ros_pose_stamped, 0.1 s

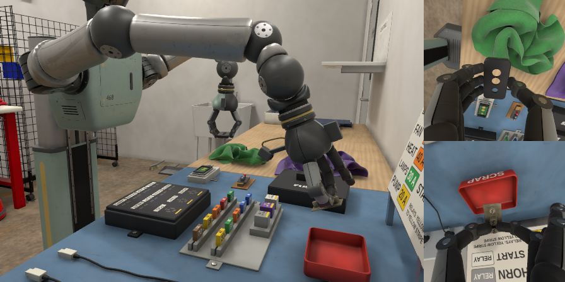R 814 -345 111, 42 -3 -90, 15 99 4, 5, tips 0 -13 129, 23 94 136, 0 10 131, -23 91 138. L 443 192 117, -4 0 -100, 99 14 -4, 36, tips 0 29 145, 23 -24 146, 0 -24 146, -23 -24 146. Base. Camera 793 -901 324, -33 92 -20, 94 34 1
right_pose: {position: {x: 0.8139, y: -0.3450, z: 0.1111}, orientation: {x: 0.080, y: 0.973, z: 0.003, w: 0.218}}
right_gripper: {position: 0.0050}
right_thumb: {thumb_x: 0.0000, thumb_y: -0.0130, thumb_z: 0.1290}
right_index: {index_x: 0.0230, index_y: 0.0940, index_z: 0.1364}
right_middle: {middle_x: 0.0000, middle_y: 0.0097, middle_z: 0.1311}
right_ring: {ring_x: -0.0230, ring_y: 0.0913, ring_z: 0.1384}
left_pose: {position: {x: 0.4434, y: 0.1918, z: 0.1169}, orientation: {x: -0.655, y: -0.755, z: 0.012, w: 0.014}}
left_gripper: {position: 0.0356}
left_thumb: {thumb_x: 0.0000, thumb_y: 0.0295, thumb_z: 0.1448}
left_index: {index_x: 0.0230, index_y: -0.0239, index_z: 0.1464}
left_middle: {middle_x: 0.0000, middle_y: -0.0238, middle_z: 0.1464}
left_ring: {ring_x: -0.0230, ring_y: -0.0237, ring_z: 0.1465}
base: {forward: 0.0000, left: 0.0000, turn_left: 0.000}

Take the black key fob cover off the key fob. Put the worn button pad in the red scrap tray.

right_pose: {position: {x: 0.8238, y: -0.3475, z: 0.0792}, orientation: {x: 0.080, y: 0.973, z: 0.003, w: 0.218}}
right_gripper: {position: 0.0000}
right_thumb: {thumb_x: 0.0000, thumb_y: -0.0110, thumb_z: 0.1280}
right_index: {index_x: 0.0230, index_y: 0.0939, index_z: 0.1365}
right_middle: {middle_x: 0.0000, middle_y: 0.0058, middle_z: 0.1282}
right_ring: {ring_x: -0.0230, ring_y: 0.0954, ring_z: 0.1351}
left_pose: {position: {x: 0.4436, y: 0.1918, z: 0.1168}, orientation: {x: -0.656, y: -0.755, z: 0.012, w: 0.014}}
left_gripper: {position: 0.0209}
left_thumb: {thumb_x: 0.0000, thumb_y: 0.0051, thumb_z: 0.1366}
left_index: {index_x: 0.0230, index_y: -0.0094, index_z: 0.1417}
left_middle: {middle_x: 0.0000, middle_y: -0.0092, middle_z: 0.1417}
left_ring: {ring_x: -0.0230, ring_y: -0.0091, ring_z: 0.1417}
base: {forward: -0.0001, left: 0.0000, turn_left: 0.000}
